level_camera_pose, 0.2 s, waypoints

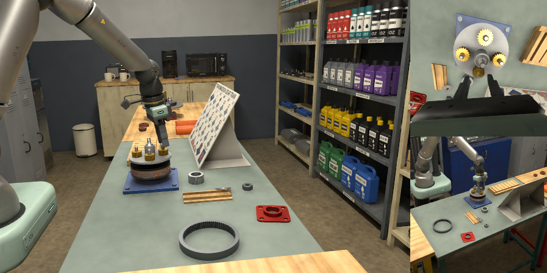R -144 289 1019, 14 99 6, -38 0 93, 40. Base. Camera 1247, -1 26 96, 100 3 0
R464572505514599506462500593040 B500500500

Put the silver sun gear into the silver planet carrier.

R468572504512599505459500591063
